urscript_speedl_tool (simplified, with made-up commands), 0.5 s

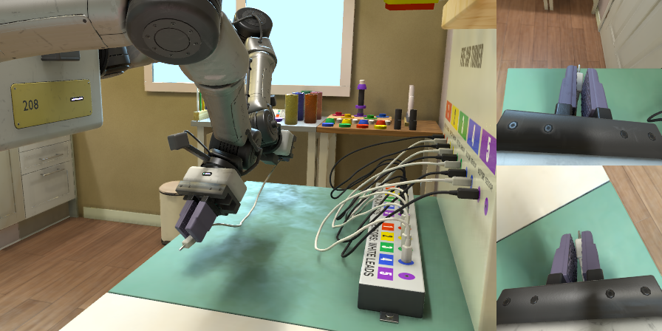R -86 254 681, -38 64 -67, -83 8 55, 10. L 88 223 1136, 41 45 79, 89 -1 -45, 10. Base. Camera 323, 0 22 98, 100 -1 0

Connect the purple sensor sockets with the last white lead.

right: speedl(in_tool([0.061, -0.117, -0.059, -0.09, -0.47, 0.28]), a=5)
right: rq_move(254)
left: speedl(in_tool([0.094, 0.172, -0.148, -0.50, 0.02, 0.23]), a=5)
left: rq_move(254)
set_base([0.000, 0.000, 0.000])
